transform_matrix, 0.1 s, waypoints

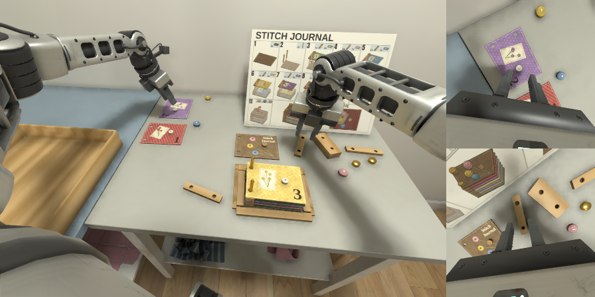R 601 -3 62, 18 0 -98, -1 -100 0, 30. L 580 466 67, 32 -11 -94, -33 -95 0, 34. Base. Head 25 46. Camera 113 34 438, 63 30 -72, 43 -90 0
right matrix: 0.984 -0.012 0.177 0.601 -0.012 -1.000 -0.002 -0.003 0.177 0.000 -0.984 0.062; gripper: 0.030
left matrix: 0.888 -0.327 0.324 0.580 -0.308 -0.945 -0.109 0.466 0.341 -0.003 -0.940 0.067; gripper: 0.034
base: 0.000 0.000 0.000
head: 0.440 0.801

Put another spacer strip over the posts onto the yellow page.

right matrix: 0.984 -0.012 0.176 0.605 -0.012 -1.000 -0.003 -0.002 0.176 0.001 -0.984 0.043
left matrix: 0.888 -0.326 0.323 0.581 -0.308 -0.945 -0.109 0.466 0.341 -0.003 -0.940 0.067
head: 0.427 0.797
